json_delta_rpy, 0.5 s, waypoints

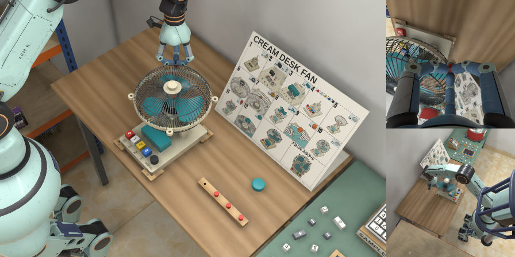R 523 -59 188, -13 -13 -98, 96 -28 -9, 8, tips 0 -13 132, 10 5 132, -10 5 132. Base. Camera -75 -794 1168, 39 43 -81, 74 -67 0

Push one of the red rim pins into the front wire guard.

{"arm": {"position": {"x": 0.1, "y": -0.5, "z": -13.2}, "rotation": {"roll": 0.0, "pitch": 0.1, "yaw": 0.0}, "grip": 0.00, "thumb": {"thumb_x": 0.0, "thumb_y": 5.5, "thumb_z": -3.3}, "index": {"index_x": -6.0, "index_y": -4.0, "index_z": -3.9}, "middle": {"middle_x": 6.5, "middle_y": -4.5, "middle_z": -4.4}}, "base": {"forward": 0.0, "left": -0.1, "turn_left": 0.0}}
